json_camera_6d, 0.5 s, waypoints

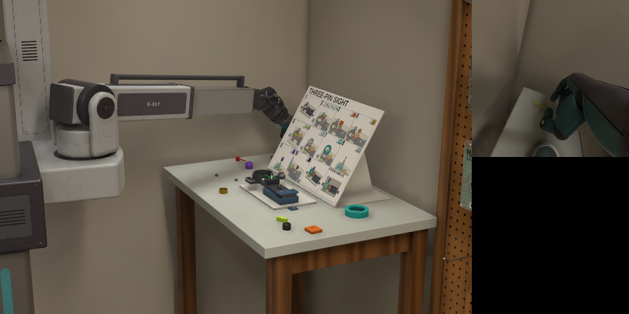R 207 -38 2661, 3 87 49, 98 -14 17, 3, tips 18 32 104, 19 63 105, 6 36 87, -8 31 78, -18 32 70. Base. Camera 733, 0 -96 -28
{"arm": {"position": [0.207, -0.038, 2.661], "rotation": [-0.219, -0.467, 0.857, 0.975, -0.136, 0.175], "gripper": 0.003, "thumb": [0.018, 0.032, 0.104], "index": [0.019, 0.063, 0.105], "middle": [0.006, 0.036, 0.087], "ring": [-0.008, 0.031, 0.078], "little": [-0.018, 0.032, 0.070]}, "base": [0.000, 0.000, 0.000]}

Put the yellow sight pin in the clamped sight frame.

{"arm": {"position": [0.215, -0.024, 2.668], "rotation": [-0.167, -0.471, 0.866, 0.985, -0.046, 0.165], "gripper": 0.002, "thumb": [0.018, 0.032, 0.104], "index": [0.019, 0.064, 0.105], "middle": [0.006, 0.036, 0.086], "ring": [-0.008, 0.031, 0.078], "little": [-0.018, 0.032, 0.071]}, "base": [0.000, 0.000, 0.000]}
